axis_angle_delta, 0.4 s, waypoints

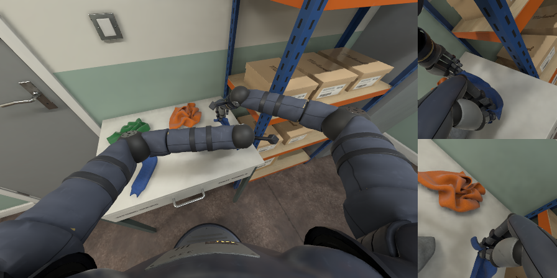R 652 -111 905, 1 0 -100, 95 32 1, 0, tips 14 40 125, 22 52 126, 2 50 125, -13 47 122, -28 49 109. L 474 -160 904, 3 -1 -100, -98 19 -3, 0, tips 14 -38 125, 22 -51 126, 4 -50 125, -13 -47 122, -28 -49 109. Base. Head -5 52. Camera 125 -7 1408, 61 -5 -79, -9 -100 0

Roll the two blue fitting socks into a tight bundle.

right position: -0.1 1.8 2.8; thumb: 0.6 4.0 -2.1; index: -0.3 -2.3 -1.1; middle: 0.3 -1.0 -0.5; ring: 0.0 0.0 0.0; little: 0.0 0.0 0.0
left position: -0.3 1.8 2.9; rotation: 0.66 0.74 -0.12 0.2; thumb: 0.6 -3.9 -2.1; index: -0.3 2.3 -1.1; middle: 0.2 1.1 -0.5; ring: 0.0 0.0 0.0; little: 0.0 0.0 0.0
base: 0.0 0.0 0.0
head: 0.1 0.0
